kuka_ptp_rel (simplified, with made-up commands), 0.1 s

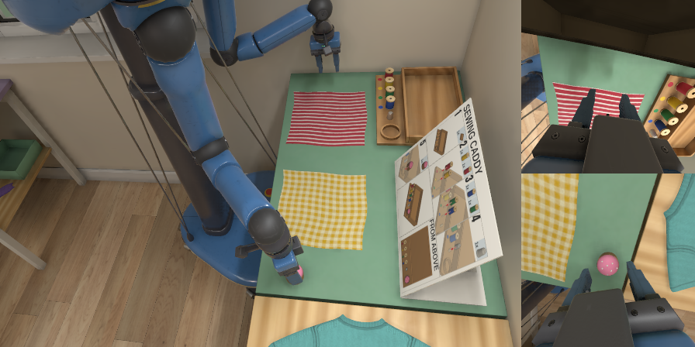R joints 52 -8 115 9 -104 -72, 298 -439 68, 14 6 -99, 39 -92 0, 66. L joints 17 -14 125 2 -105 74, 348 289 91, 10 0 -99, 99 1 10, 45. Torso joints 693. Base. Camera 432 -854 1026, -21 58 -79, 98 15 -15

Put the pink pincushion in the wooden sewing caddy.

R: PTP_REL {A1 -0.14, A2 -0.01, A3 -0.77, A4 -0.03, A5 0.79, A6 0.02}
R: GRIP(67.8)
